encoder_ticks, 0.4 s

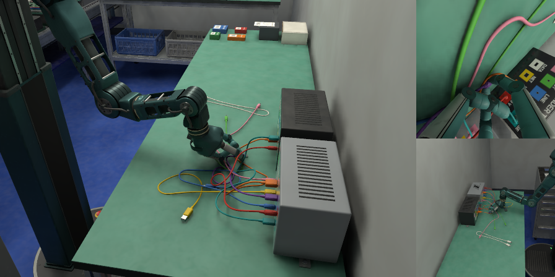R joints 15 19 89 6 -101 -38, 590 -49 859, 69 32 -65, 59 28 76, 24, tips 0 29 107, 15 9 156, -13 7 154. Torso joints 690. Base. Camera 660 -893 1488, -15 82 -56, 98 18 -1
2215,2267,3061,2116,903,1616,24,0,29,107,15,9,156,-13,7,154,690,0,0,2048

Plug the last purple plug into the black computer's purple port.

2215,2267,3059,2115,903,1615,9,0,29,107,0,0,147,3,-2,144,690,0,0,2048
